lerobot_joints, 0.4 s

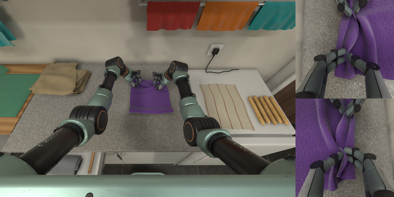R joints 36 -10 57 14 -71 1, 677 -56 176, 33 39 -86, 94 -5 34, 0, tips 0 -10 143, 12 6 144, -12 8 145. L joints 43 -8 44 20 -69 -8, 695 62 176, 29 -43 -85, -94 5 -35, 0, tips 0 10 143, 12 -5 144, -12 -6 145. Torso joints 840. Base. Head 0 56. Camera 126 0 829, 55 0 -83, 0 -100 0
{"right_j1.pos": 36.1, "right_j2.pos": -10.0, "right_j3.pos": 56.5, "right_j4.pos": 14.1, "right_j5.pos": -70.9, "right_j6.pos": 1.3, "right_grip.pos": 0, "right_thumb_x.pos": 0.0, "right_thumb_y.pos": -10.0, "right_thumb_z.pos": 142.7, "right_index_x.pos": 11.5, "right_index_y.pos": 5.8, "right_index_z.pos": 144.2, "right_middle_x.pos": -11.5, "right_middle_y.pos": 8.4, "right_middle_z.pos": 145.4, "left_j1.pos": 43.5, "left_j2.pos": -7.6, "left_j3.pos": 44.2, "left_j4.pos": 19.9, "left_j5.pos": -68.6, "left_j6.pos": -7.6, "left_grip.pos": 0, "left_thumb_x.pos": 0.0, "left_thumb_y.pos": 10.4, "left_thumb_z.pos": 142.7, "left_index_x.pos": 11.5, "left_index_y.pos": -5.2, "left_index_z.pos": 144.3, "left_middle_x.pos": -11.5, "left_middle_y.pos": -6.2, "left_middle_z.pos": 144.9, "t1.pos": 840.1, "forward.pos": 0.0, "left.pos": 0.0, "turn_left.pos": 0.0, "pan.pos": 0.0, "tilt.pos": 56.1}

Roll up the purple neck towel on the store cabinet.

{"right_j1.pos": 35.8, "right_j2.pos": -10.2, "right_j3.pos": 58.1, "right_j4.pos": 13.8, "right_j5.pos": -72.2, "right_j6.pos": 1.7, "right_grip.pos": 0, "right_thumb_x.pos": 0.0, "right_thumb_y.pos": 0.0, "right_thumb_z.pos": 138.7, "right_index_x.pos": 11.5, "right_index_y.pos": -1.7, "right_index_z.pos": 141.2, "right_middle_x.pos": -11.5, "right_middle_y.pos": -2.1, "right_middle_z.pos": 141.0, "left_j1.pos": 43.0, "left_j2.pos": -7.7, "left_j3.pos": 46.1, "left_j4.pos": 19.6, "left_j5.pos": -70.0, "left_j6.pos": -7.0, "left_grip.pos": 0, "left_thumb_x.pos": 0.0, "left_thumb_y.pos": 1.3, "left_thumb_z.pos": 138.5, "left_index_x.pos": 11.5, "left_index_y.pos": 3.3, "left_index_z.pos": 141.1, "left_middle_x.pos": -11.5, "left_middle_y.pos": 2.1, "left_middle_z.pos": 141.4, "t1.pos": 840.1, "forward.pos": 0.2, "left.pos": 0.0, "turn_left.pos": 0.0, "pan.pos": 0.0, "tilt.pos": 56.1}
